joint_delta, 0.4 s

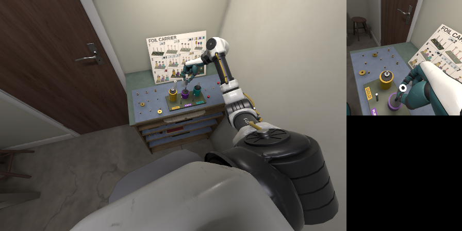R joints 32 37 86 71 -93 -15, 517 -340 181, -19 33 -93, 87 50 0, 5, tips 15 33 124, 16 60 125, 7 45 62, -10 42 56, -22 42 51. Torso joints 404. Base. Camera 58 -34 672, 47 -22 -86, -42 -91 0

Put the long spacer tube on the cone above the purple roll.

R493495496494506493495t502511497i502489497m500500501r500500500l500500500 B500500500
